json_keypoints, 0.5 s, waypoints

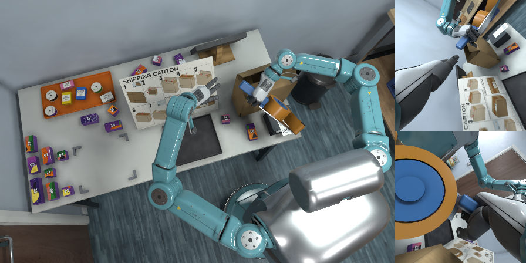R 475 -75 1092, 14 37 -92, -48 84 27, 0, tips 1 31 121, 16 36 72, 5 37 66. L 559 132 1209, 37 6 -93, -16 99 0, 28, tips 56 -104 74, 27 -144 97, 4 -152 105. Base. Camera 173 343 2226, 26 -14 -96, -51 -86 -1
{"right": {"points": [457.8, -119.7, 1202.6, 479.3, -83.7, 1089.7, 469.8, -66.9, 1095.0], "thumb": [1.2, 30.9, 120.8], "index": [16.2, 36.4, 71.9], "middle": [4.6, 37.3, 65.7]}, "left": {"points": [514.7, 124.8, 1320.5, 555.2, 156.2, 1209.3, 563.1, 108.3, 1209.3], "thumb": [55.5, -104.1, 74.2], "index": [26.7, -143.8, 96.6], "middle": [4.1, -151.5, 104.7]}, "base": [0.0, 0.0, 0.000]}

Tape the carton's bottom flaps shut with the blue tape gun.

{"right": {"points": [465.6, -255.2, 1331.1, 520.0, -192.7, 1243.8, 519.9, -177.6, 1256.8], "thumb": [1.4, 33.3, 120.5], "index": [15.9, 35.9, 71.4], "middle": [4.7, 39.6, 57.9]}, "left": {"points": [514.4, 124.8, 1320.5, 554.7, 156.7, 1209.3, 562.8, 107.9, 1209.2], "thumb": [54.7, -103.9, 74.4], "index": [26.5, -142.9, 97.3], "middle": [4.1, -153.1, 102.4]}, "base": [0.0, 0.1, 0.000]}
